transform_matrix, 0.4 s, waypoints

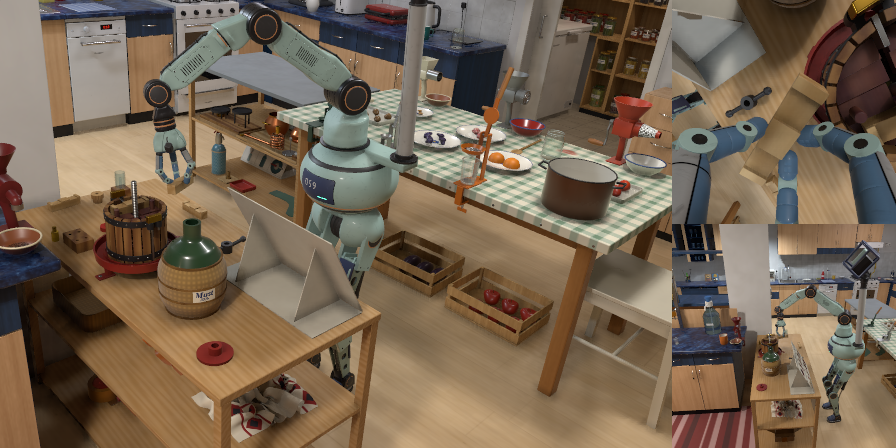R 542 -129 256, -9 23 -97, 45 -86 -25, 26, tips 0 -25 147, 13 13 144, -15 13 144. Base. Camera 1536 1377 1021, -67 -60 -44, -69 72 8
matrix: 0.887 0.452 -0.088 0.542 0.460 -0.856 0.234 -0.129 0.031 -0.248 -0.968 0.256; gripper: 0.026; thumb: 0.000 -0.025 0.147; index: 0.013 0.013 0.144; middle: -0.015 0.013 0.144
base: 0.000 0.000 0.000

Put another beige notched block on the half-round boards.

matrix: 0.997 0.079 -0.017 0.656 0.080 -0.947 0.312 -0.109 0.008 -0.312 -0.950 0.273; gripper: 0.011; thumb: 0.000 -0.014 0.143; index: 0.009 0.006 0.141; middle: -0.012 0.006 0.142
